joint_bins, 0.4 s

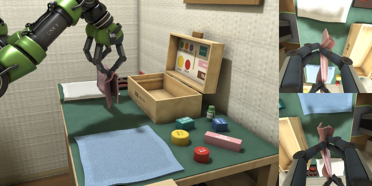R joints -23 4 124 -14 -90 -162, 480 -81 181, 0 0 -100, -100 -1 0, 0, tips 0 -5 140, 12 9 144, -12 10 145. L joints -23 4 125 -14 -90 -162, 480 85 182, 0 0 -100, 100 0 0, 0, tips 0 -4 140, 12 -21 145, -12 -21 145. Torso joints 634. Base. Camera 299 -868 397, 32 89 -34, 94 -34 0

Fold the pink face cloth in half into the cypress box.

130 132 122 129 131 126 0 128 128 128 128 128 128 128 128 128 130 133 122 130 130 127 0 128 128 128 128 128 128 128 128 128 128 128 128 128
